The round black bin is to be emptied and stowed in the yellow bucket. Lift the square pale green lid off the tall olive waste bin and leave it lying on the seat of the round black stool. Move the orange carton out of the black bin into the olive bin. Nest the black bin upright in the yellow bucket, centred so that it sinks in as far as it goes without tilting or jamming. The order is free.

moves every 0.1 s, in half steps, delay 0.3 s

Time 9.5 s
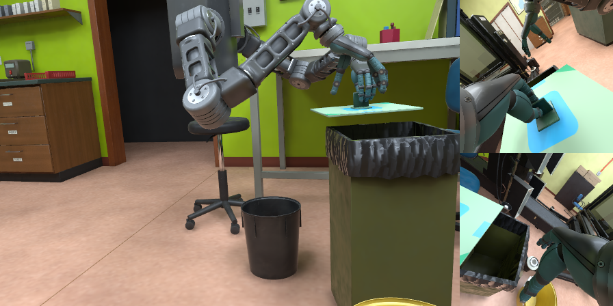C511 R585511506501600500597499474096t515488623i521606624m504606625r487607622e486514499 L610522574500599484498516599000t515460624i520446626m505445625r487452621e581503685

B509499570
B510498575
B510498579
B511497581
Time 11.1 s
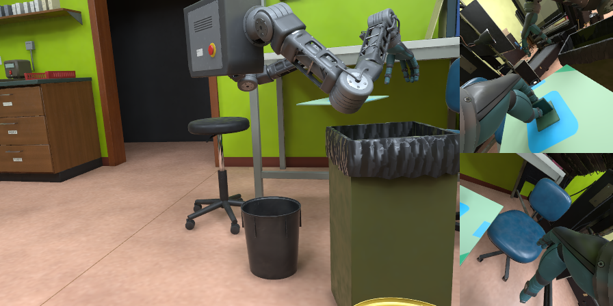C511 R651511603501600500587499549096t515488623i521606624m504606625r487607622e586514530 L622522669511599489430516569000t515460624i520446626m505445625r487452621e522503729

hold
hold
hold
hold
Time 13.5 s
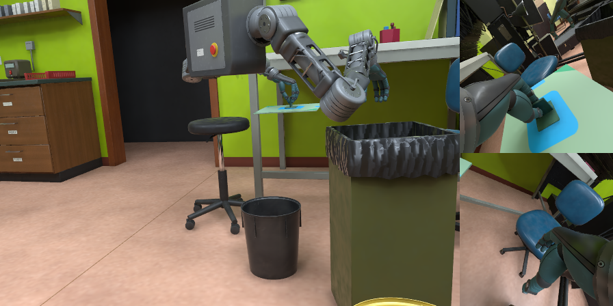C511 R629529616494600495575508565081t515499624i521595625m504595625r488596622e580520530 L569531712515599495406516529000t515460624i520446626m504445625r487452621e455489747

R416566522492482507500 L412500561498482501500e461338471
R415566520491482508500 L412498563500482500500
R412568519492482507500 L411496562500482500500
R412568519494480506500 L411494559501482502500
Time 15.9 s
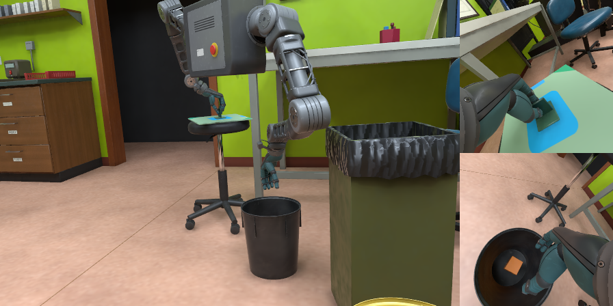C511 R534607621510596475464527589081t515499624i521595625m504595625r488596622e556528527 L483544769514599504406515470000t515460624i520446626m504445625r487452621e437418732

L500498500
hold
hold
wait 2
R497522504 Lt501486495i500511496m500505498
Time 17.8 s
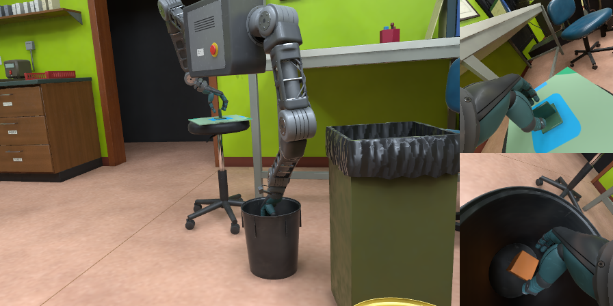C511 R533650622511596475463527589081t515499624i521595625m504595625r488596622e550537547 L483538769514599505406515470042t515482624i521424625m503425625r488427621e437415730

R500500500 L514448504500500496500
L516468505501500493500
L511486503
hold
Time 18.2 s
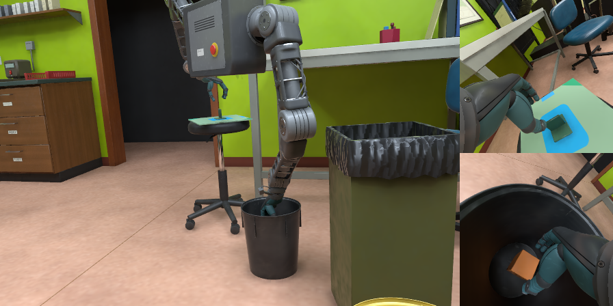C511 R533651622511596476463527589081t515499624i521595625m504595625r488596622e550537547 L484524769514599505406515470045t515483624i521423625m503423625r488423621e444402723

hold
R500520500
R499540498
R497552499499498503500
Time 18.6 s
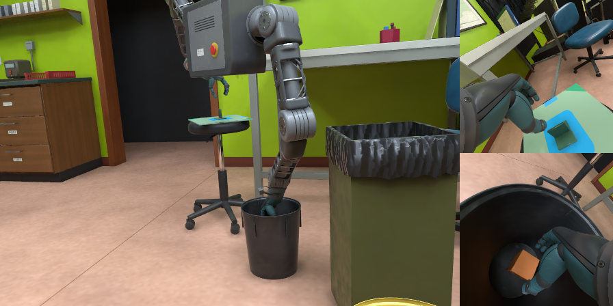C511 R533651622511596476463527589081t515499624i521595625m504595625r488596622e550537547 L486520770517598505406518470045t515483624i521423625m503423625r488423621e445400721

R498556501t500501500r500497500
R500550500500500500500t500506500i500497500m500498500
R500540500t500502500m500497500r500497500
R498534497t500505500 L500500500
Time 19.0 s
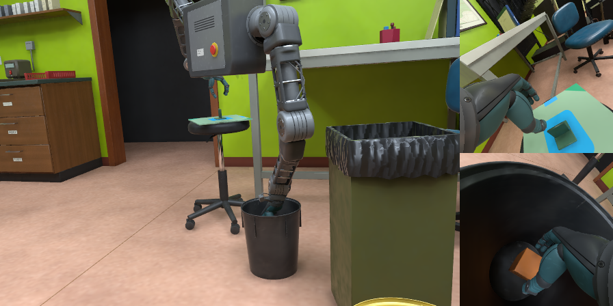C511 R533659622510596475462526589081t515499624i521595625m504595625r488596622e550539553 L486520770517598505406518470045t515483624i521423625m503423625r488423621e445400721

R501530497t500499500m500499500
R502518499
hold
hold
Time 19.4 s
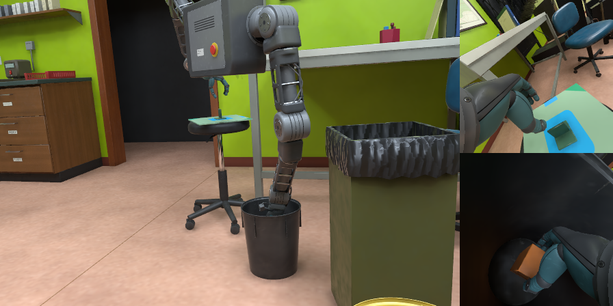C511 R533668622510596475463527589074t515503624i521592625m504592625r488593622e548540563 L486520770517598505406518470045t515483624i521423625m503423625r488423621e445400721

Rt500505500i500495500m500495500r500495500
hold
Rt500505500i500495500m500495500r500495500
Rt500505500i500495500m500495500r500495500
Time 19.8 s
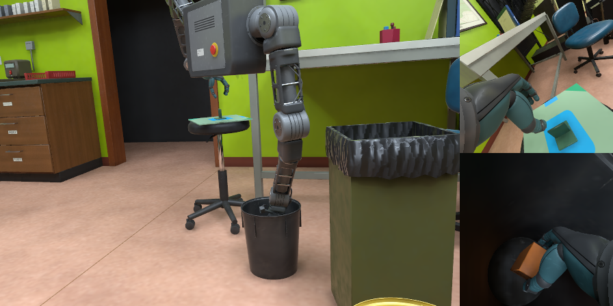C511 R533669622510596475463527589075t515502624i521592625m504592625r488593622e548540566 L487520770517598505406518470045t515483624i521423625m503423625r488423621e445400721

Rt500505500i500495500m500495500r500495500
Rt500505500i500495500m500495500r500495500
Rt500501500i500499500m500499500r500495500
Rt500506500i500497500
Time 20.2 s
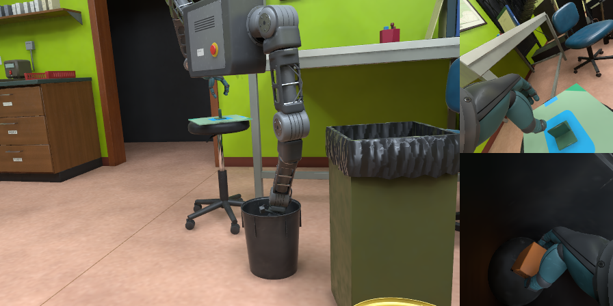C511 R533669622510596475463527589062t515508624i521585625m504585625r488586622e548540566 L486520770517598505406518470045t515483624i521423625m503423625r488423621e445400721

Rt500511500i500495500m500498500r500499500
Rt500513500i500494500
Rt500513499i500493499m500496499r500499500
hold
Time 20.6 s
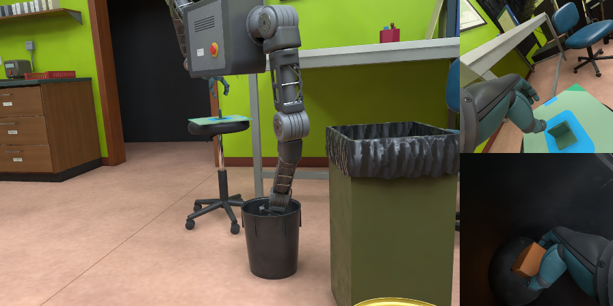C511 R533669622510596475463527589061t515508624i521584625m504584625r488582622e548540566 L486520770517598505406518470045t515483624i521423625m503423625r488423621e445400721

hold
R498500501i500493500m500496500
hold
R498496501
R498478501
R500454500
R501426497
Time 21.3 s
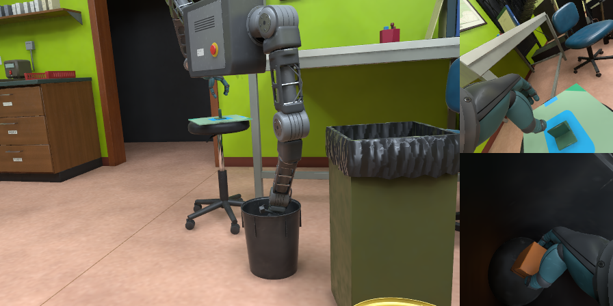C511 R533669622510596475463527589058t516511624i521584625m504584625r487583622e548540566 L487520770517598505406518470045t515483624i521423625m503423625r488423621e445400721

R501402497t499511499i500491499m500495499r500497499
R502390499
R500388500
R499388503
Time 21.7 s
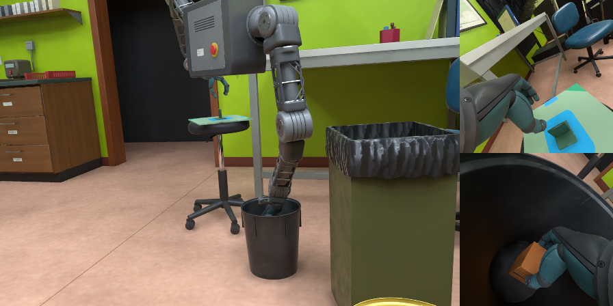C511 R533660622510596475463526589056t515512624i521583625m504583625r488583622e549539555 L486520770517598505406518470045t515483624i521423625m503423625r488423621e445400721

R498388501
R500388500
R500388500
R501388502
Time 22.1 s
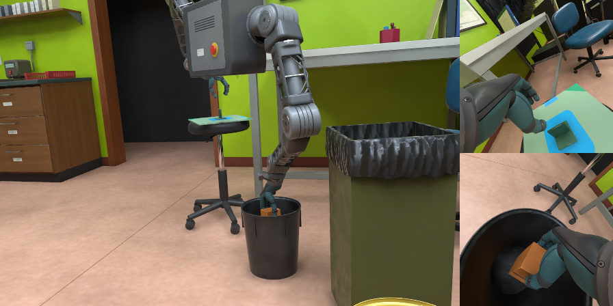C511 R533633622510596476463526589056t515511624i521582625m504582625r487582621e552534538 L486520770518598505406518470045t515483624i521423625m503423625r488423621e445400721

R505390502
R520394495500496500500
R537400488498494501500
R558410481497492499500
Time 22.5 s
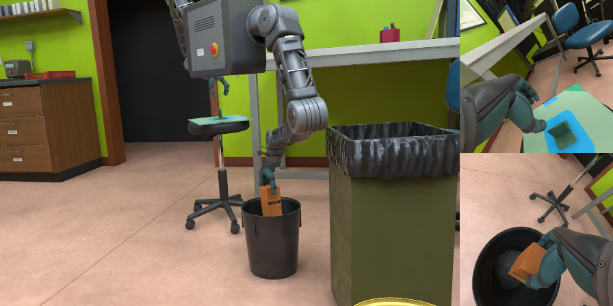C511 R533609621510596476463526589056t515511624i521582625m504582625r487582621e555529529 L486520770517598505406518470045t515483624i521423625m503423625r488423621e445400721

R573422479497492499500
R585434475497490499500
R590440472497488499500
R592442471497488499500
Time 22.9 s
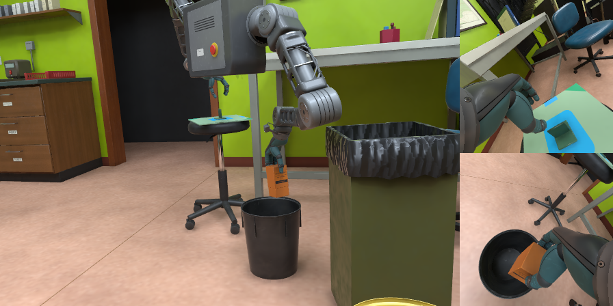C511 R542589618512596476459527587056t515511624i521582625m504582625r487582621e562524523 L486520770517598505406518470045t515483624i521423625m503423625r488423621e445400721

R593440473499488498500
R589436475500486500500
R586434477500486500500t501512500i499493500r500498500
R582428479500486500500
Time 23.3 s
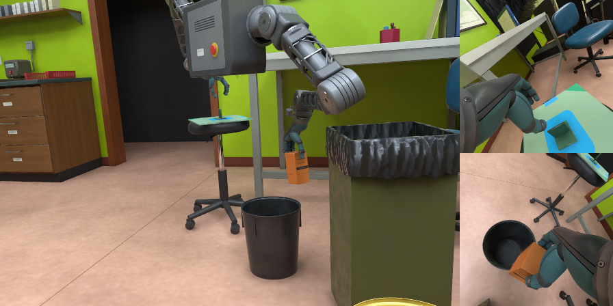C511 R561576613514596475452529583056t515511624i521582625m504582625r487582621e576513518 L486520770518598505406518470045t515483624i521423625m503423625r488423621e445400721

R579424481501486502500
R575418486501486502500
R573416487501486502500
R569412489502486503500
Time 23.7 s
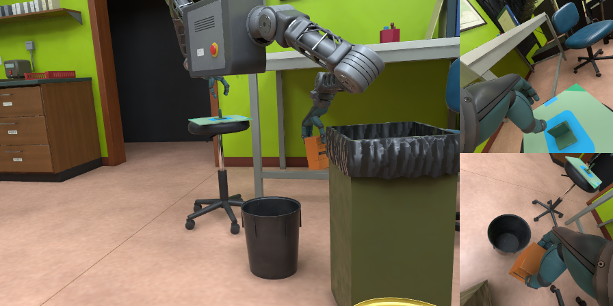C511 R579561608517596478443528577056t515511625i520582625m504582625r487582621e587499513 L486520770517598505406518470045t515483624i521423625m503423625r488423621e445400721

R566410486502486503500
R561410477502486503500
R559414467501486502500
R555420451500488500500
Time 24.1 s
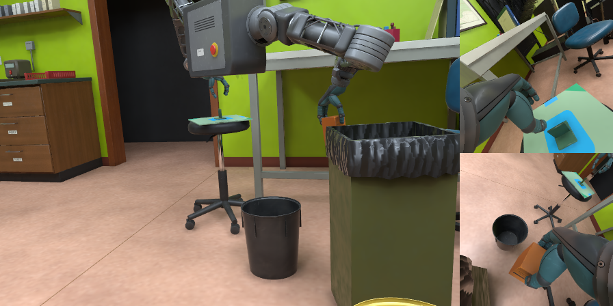C511 R594543605518597481435526571056t515511625i520582625m504582625r487581621e593486511 L486520770517598505406518470045t515483624i521423625m503423625r488423621e445400721

R549428436496488497500
R540440420495490496500t499512499
R532450413494492494500e447342468
R526460403494494494500e430350477
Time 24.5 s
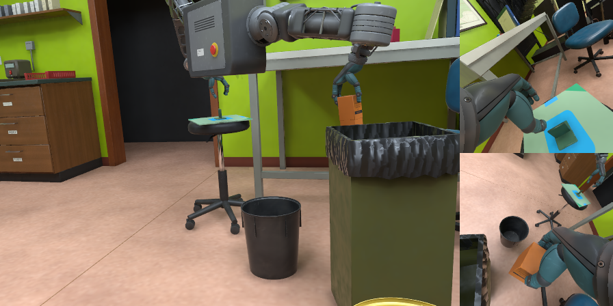C511 R607525597519597484428525565056t515511625i520582625m504582625r487581621e594472507 L487520770518598505406518470045t515483624i521423625m503423625r488423621e445400721

R520468397493496492500
R515474393492496491500
R513476392492496491500
R514476391493496492500
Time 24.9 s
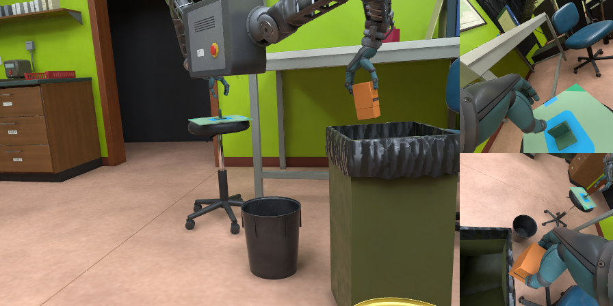C511 R613516580523595481425530560056t515511625i520582625m504582625r487582621e583442501 L487520770518598505406518470045t515483624i521423625m503423625r488423621e445401721

R515476393493496492500
R514476398491494491500
R512478404491494491500
R510482423494496494500e456480504
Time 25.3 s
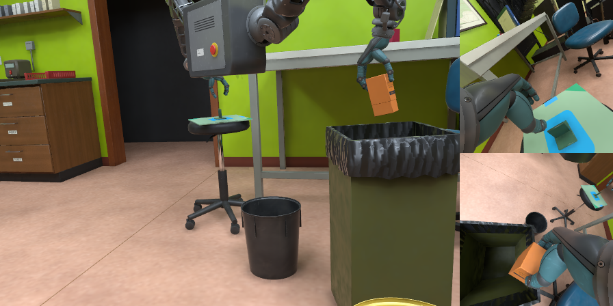C511 R617510554531592478426538556056t515511625i520582625m504582625r487582621e564424499 L486520770518598505406518470045t515483624i521423625m503423625r488423621e445400721

R507488448497498495500e471486505
R505494472
hold
hold
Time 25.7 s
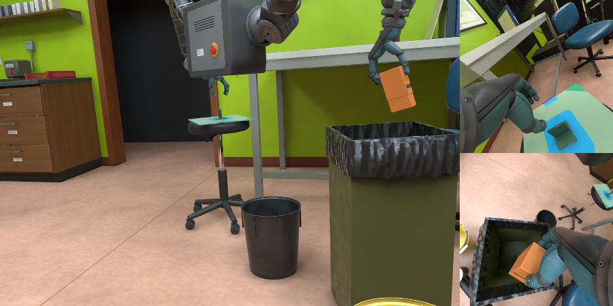C511 R619506536537590475426544551056t515511625i520582625m504582625r487582621e552418499 L486520770517598505406518470045t515483624i521423625m503423625r488423621e445400721

hold
R501522502
R501548502
R502574503498500501500
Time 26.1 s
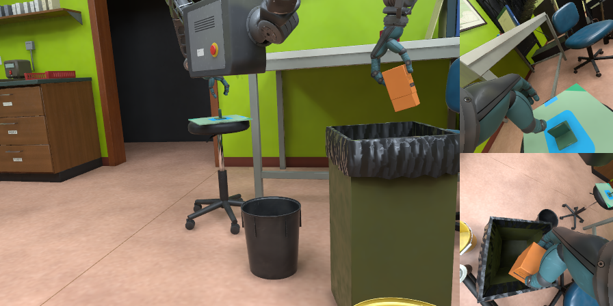C511 R620505534538589474427545551056t515511625i520582625m504582625r487582621e550417499 L486520770517598505406518470045t515483624i521423625m503423625r488423621e445400721

R502590503
R502598503
R502600503
R502602503
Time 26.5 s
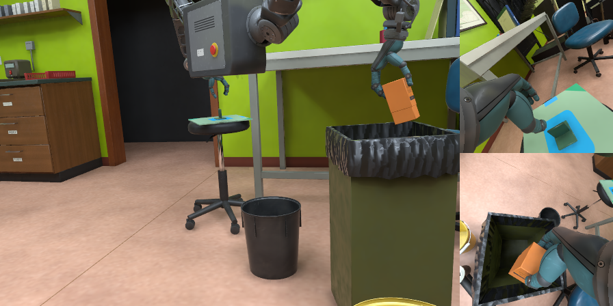C511 R620514534537589474427545551056t515511625i520582625m504582625r487582621e554419499 L486520770517598505406518470045t515483624i521423625m503423625r488423621e445400721

R502602503
R502600503499500498500
R502600503
R502602503
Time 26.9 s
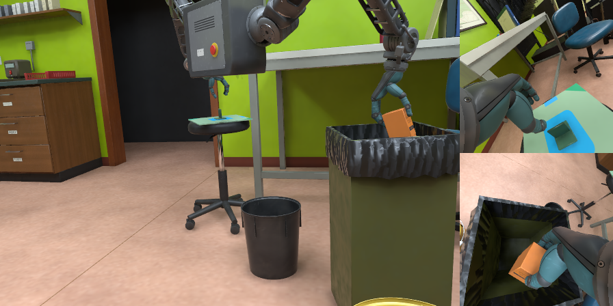C511 R621536535537589474427545551056t515511625i520582625m504582625r487582621e566427498 L486520770517598505406518470045t515483624i521423625m503423625r488423621e445400721

R502602503
R499600503
R502600503
R502602503
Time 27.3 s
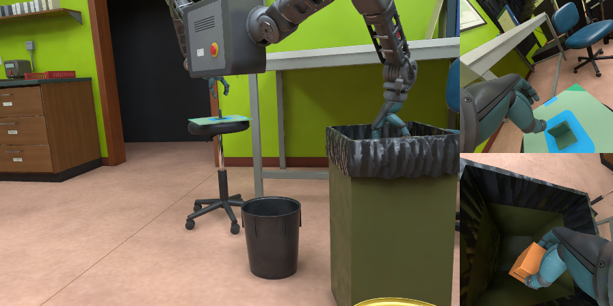C511 R621558536537589473427546551056t515511625i520582625m504582625r487582621e577440498 L486520770517598505406518470045t515483624i521423625m503423625r488423621e445400721

R502602503
R502600503
R501600502
R502600503
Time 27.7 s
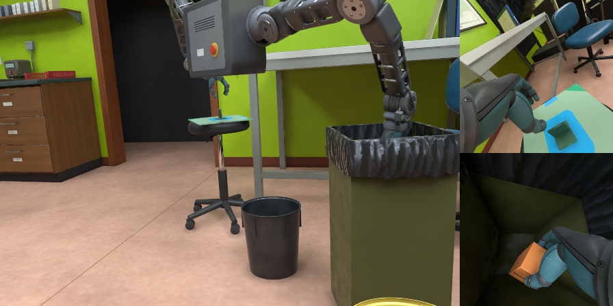C511 R622582537537589473427546551056t515511625i520582625m504582625r487582621e585456500 L486520770517598505406518470045t515483624i521423625m503423625r488423621e445400721

R502602503
R503602505499500498500
R500600504
R500600504
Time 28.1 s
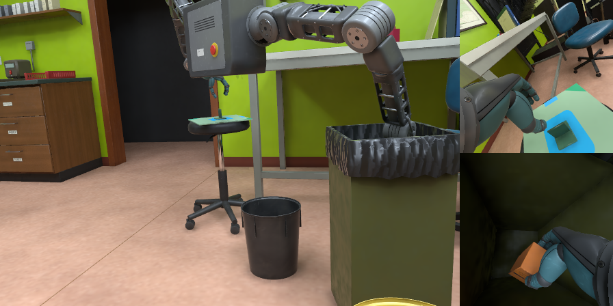C511 R622604537537589473427546551056t515511625i520582625m504582625r487582621e590473504 L486520770517598505406518470045t515483624i521423625m503423625r488423621e445400721

R502600503
R502600503
R502598503
R502588503
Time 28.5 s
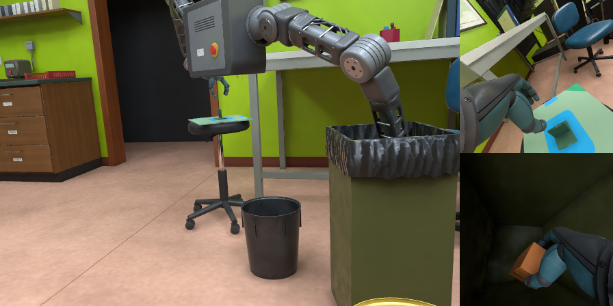C511 R623623538538589473427546551056t515511625i520582625m504582625r487582621e591492512 L486520770517598505406518470045t515483624i521423625m503423625r488423621e445400721

R501574502
R502556499
R502540499
R502522499
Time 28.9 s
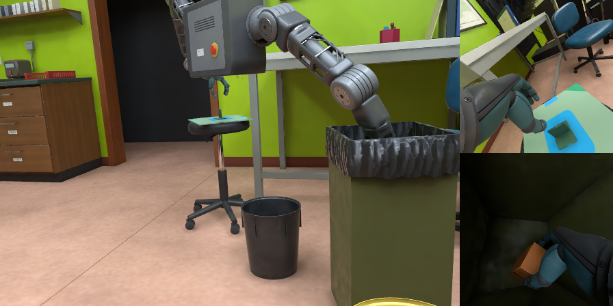C511 R623646539538589473427546551056t515511625i520582625m504582625r487582621e587511525 L486520770517598505406518470045t515483624i521423625m503423625r488423621e445400721

hold
hold
hold
hold
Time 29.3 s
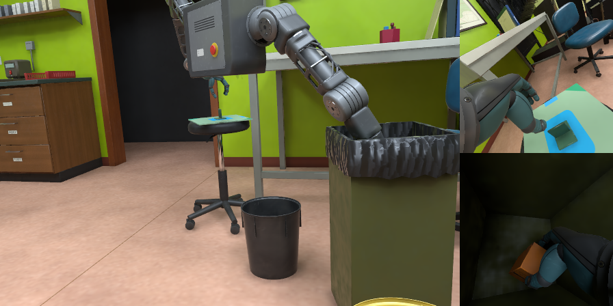C511 R623653539538589473427546551056t515511625i520582625m504582625r487582621e584520535 L486520770517598505406518470045t515483624i521423625m503423625r488423621e445400721

R500500500
Rt500506500i500496500m500498500r500499500
Rt501500500i500499500m500499500r500499500
Rt500498500i500502500m500502500r500502500
Rt500496500i500504500m500504500r500505500
Rt499493500i500508500m500508500r500509500
Rt500494500
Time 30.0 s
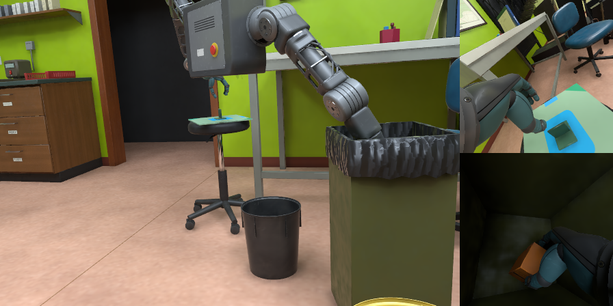C511 R623653539538588473428547551057t515511625i520583625m504583625r487582621e584520536 L486520770517598505406518470045t515483624i521423625m503423625r488423621e445400721

hold
Ri500501500m500501500
R502488499t500493500i500507500m500507500r500508500
R502464499e518460458
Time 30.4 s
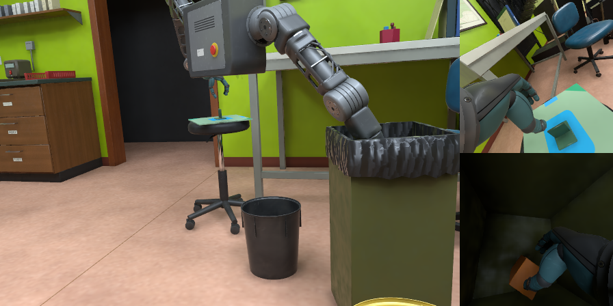C511 R623653539538588473428547551071t515504625i521590626m504590625r487590621e584520536 L486520770517598505406518470045t515483624i521423625m503423625r488423621e445400721

R500436496e526430432
R499408494
R499392494t500510500i500489500m500488500r500488500
R495386496
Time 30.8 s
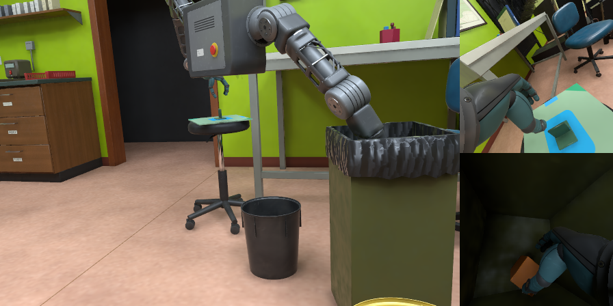C511 R623651539538588473428547551080t515499625i521595626m504594625r487595622e586517531 L486520770517598505406518470045t515483624i521423625m503423625r488423621e445400721

R495386498t500509500i500490500m500488500r500488500
R497386499t500509500i500490500m500488500r500488500
R501386497t500509500i500489500m500488500r500488500
R501386497t500508500i501489500m500488500r500488500
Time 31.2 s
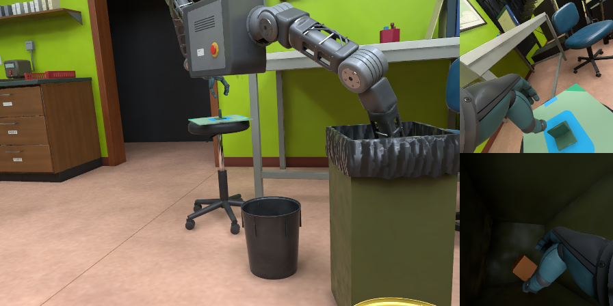C511 R623629538538588473428547551069t515504625i521589626m504588625r487589622e590496515 L487520770518598505406518470045t515483624i521423625m503423625r488423621e445400721

R499384498t500509500i501495500m500495500r500495500
R499384498t500509500i500494500m500497500r500496500
R499386498t500502499i500496499m500498499
R501386497t500506498i500492499m500496499
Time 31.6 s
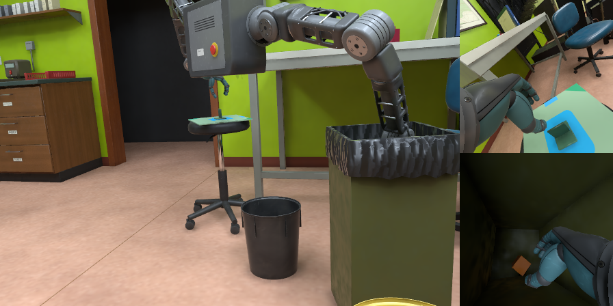C511 R622604537538588473428547551046t515514625i521576626m504574625r487575622e590476505 L487520770518598505406518470045t515483624i521423625m503423625r488423621e445400721

R501386497t500503499i500498500m500499500
R500386496t500507499i500498500m500499500e457414485
R498386497t500500501i500502501m500501501
R498386497i500502500
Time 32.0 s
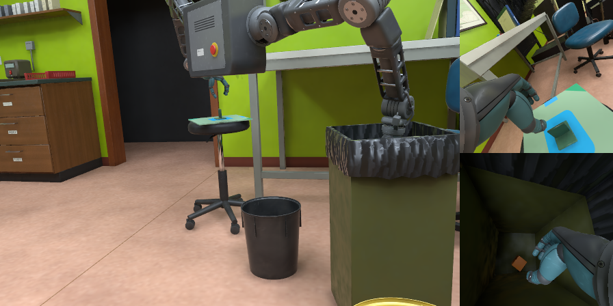C511 R621580537538588473428547551034t515521624i521570625m504570625r487571622e586455500 L486520770517598505406518470045t515483624i521423625m503423625r488423621e445400721

R499386498
R499386498
R498388508
R499394526503502501500
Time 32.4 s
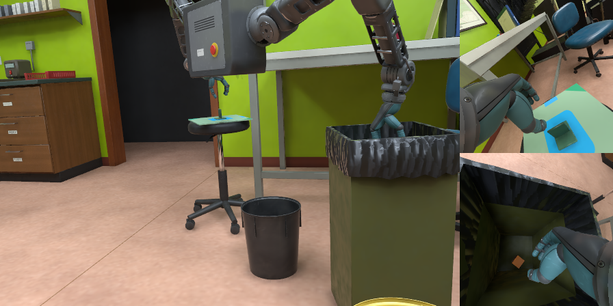C511 R621558536538588473428547551030t515525624i521569626m504570625r487571622e576438498 L486520770518598505406518470045t515483624i521423625m503423625r488423621e445400721

R496420555503506501500
R498458586501508502500
R499492608502510503500
R498514616502510503500
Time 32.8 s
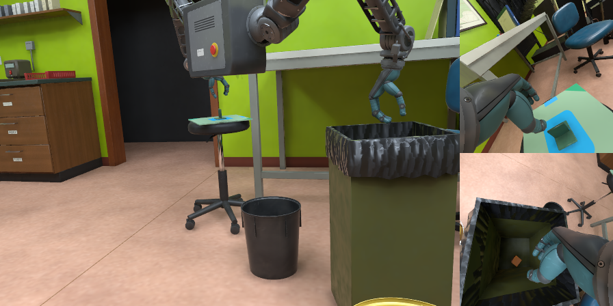C511 R620532538538589473428547551032t515523625i521570625m504570626r487571622e564425498 L486520770517598505406518470045t515483624i521423625m503423625r488423621e445400721

R497526614504510503500
R495530613504510503500
R491532611504510503500
R483534608501512502500
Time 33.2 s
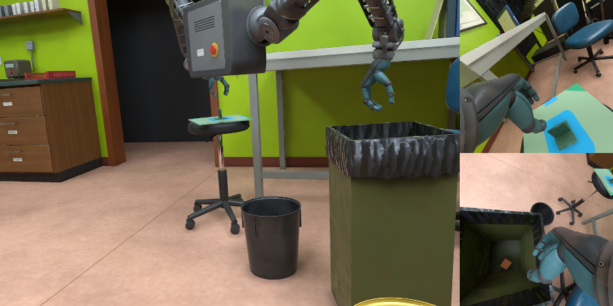C511 R619527558534589472430545556032t515523625i521570625m504570626r487571622e574433498 L487520770517598505406518470045t515483624i521423625m503423625r488423621e445400721

R473540602501512502500
R460548596502514499500
R444554584499514498500
R431560569499514498500
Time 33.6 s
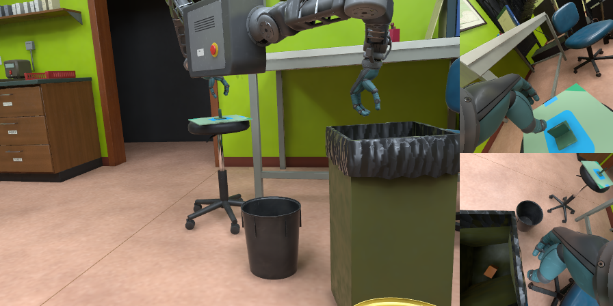C511 R617534581530591470434542562032t515523625i521570625m504570626r487571622e590458503 L487520770517598505406518470045t515483624i521423625m503423625r488423621e445400721

R420564549498514497500
R412566531496512497500
R406564516496512497500
R403564504495512496500
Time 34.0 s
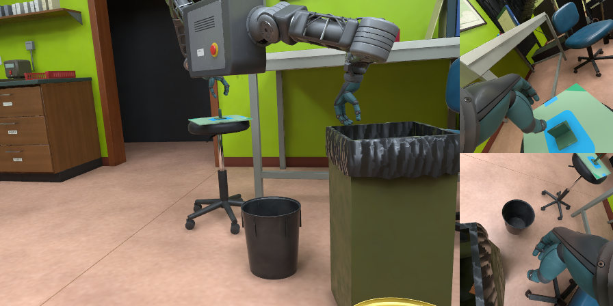C511 R606545599528590467441543568032t515523625i521570625m504570626r487571622e596483513 L486520770517598505406518470045t515483624i521423625m503423625r488423621e445400721

R404564497495512496500
R405564494495510496500
R404562492495510496500
R404562492494510497500
